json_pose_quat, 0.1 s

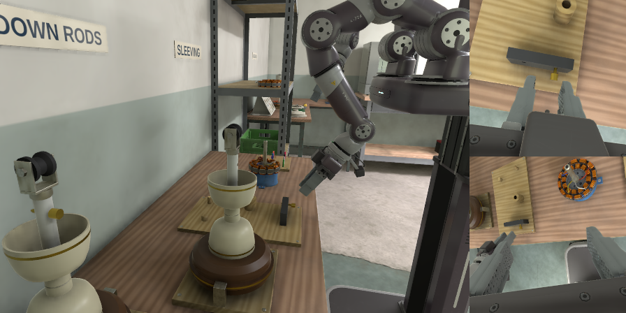R 326 -99 340, 42 36 -84, 5 -93 -37, 94. L 349 197 94, 58 1 -81, 1 -100 0, 32. Base. Camera 380 1027 431, 20 -93 -29, -98 -22 1
{"right": {"position": [0.326, -0.099, 0.340], "rotation": [0.190, -0.958, 0.016, -0.214], "gripper": 0.094}, "left": {"position": [0.349, 0.197, 0.094], "rotation": [0.003, -0.953, -0.004, -0.304], "gripper": 0.032}, "base": [0.000, 0.000, 0.000]}

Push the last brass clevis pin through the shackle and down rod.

{"right": {"rotation": [0.190, -0.958, 0.016, -0.215]}, "left": {"position": [0.345, 0.182, 0.083], "rotation": [0.002, -0.953, -0.003, -0.304]}}
